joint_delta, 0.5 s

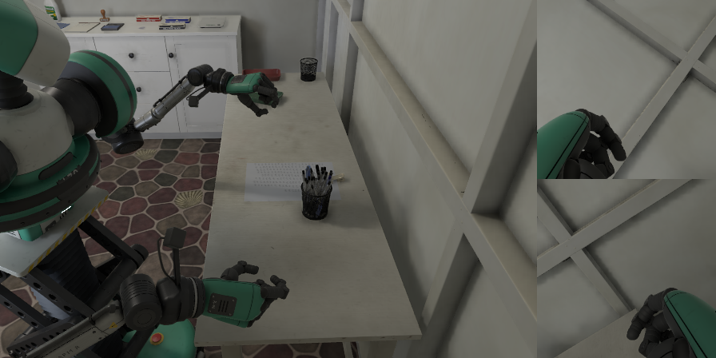R joints 43 47 -41 114 50 -37 86, 561 -40 981, 14 90 -41, 98 -18 -5, 13, tips 17 27 106, 17 67 108, 6 44 74, -10 40 66, -22 39 60. L joints -20 28 56 140 68 -50 -25, 414 427 1051, 71 13 -69, -70 23 -67, 13, tips 17 -27 107, 18 -66 107, 6 -43 74, -10 -40 67, -21 -39 60. Torso joints 227. Camera 724 -475 1522, -27 76 -59, 94 33 -1

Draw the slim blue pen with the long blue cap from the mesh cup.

R547489436402656598342501t500499500i499500500m500500500r500500499l500500500 L494519319475287581384500t501500499i500500500m500500500r500500500l500500500 T499
